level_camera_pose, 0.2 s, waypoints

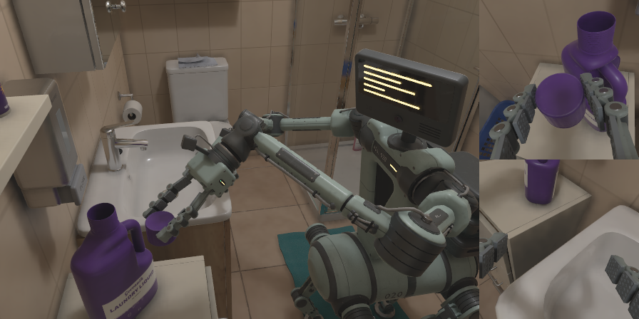R -110 623 818, -58 48 -65, -75 0 66, 116. L -153 487 526, -71 53 -47, -55 0 83, 55. Camera 748, 0 55 84, 100 0 0
R472656454442548435425500566116 L462622382429553453445500583055

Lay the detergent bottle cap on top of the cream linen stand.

R478654468441549436427500568116 L464631381428553456448500585046
